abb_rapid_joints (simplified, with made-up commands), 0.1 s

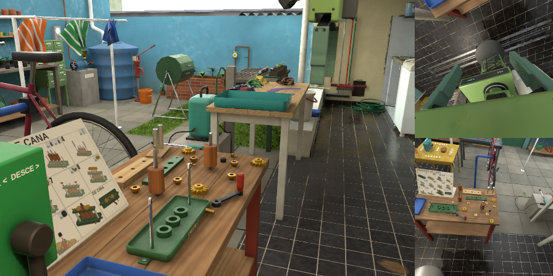R joints 5 0 147 0 34 0, 394 -29 447, 0 0 -100, -8 -100 0, 104. Torso joints 775. Base. Camera 350 657 524, 35 -89 -29, -93 -36 0
MoveAbsJ [5.1,-0.4,146.6,-0.1,33.9,-0.1], v10, fine, tool0;
g_MoveTo 104.0;
Set_torso [775.0];
Set_base [0.0,0.0,0.0];

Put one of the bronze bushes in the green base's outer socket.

MoveAbsJ [5.2,-0.4,146.6,0.0,33.9,-0.3], v300, fine, tool0;
Set_base [1.7,-46.9,-1.4];
